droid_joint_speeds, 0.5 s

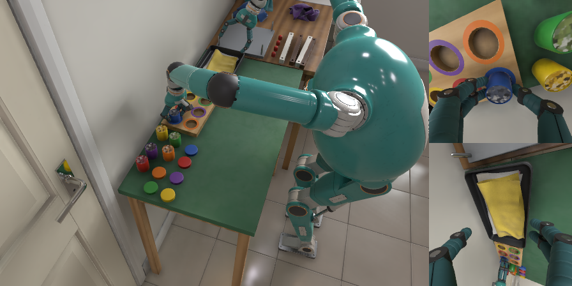R joints 110 98 -85 118 97 -49 -131, 533 -271 136, 40 32 -86, -92 14 -38, 100, tips 0 -59 146, 12 58 147, -12 57 147. L joints 129 51 -117 80 -67 52 110, 635 147 47, 18 -9 -98, 43 90 -1, 37, tips 0 26 146, 12 -28 146, -12 -27 147. Torso joints 388. Base. Camera 181 1010 1009, 21 -62 -76, -94 -33 1

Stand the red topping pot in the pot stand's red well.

[0.00, 0.00, 0.00, 0.00, 0.00, 0.00, 0.00, 0.21, 0.000, 0.000, 0.000, 0.000, 0.000, 0.000, 0.000, 0.000, 0.000, 0.00, 0.00, 0.00, 0.00, 0.00, 0.00, 0.00, 0.57, 0.000, 0.018, 0.000, 0.000, -0.013, 0.000, 0.000, -0.016, 0.000, 0.000, 0.000, 0.000, 0.000]
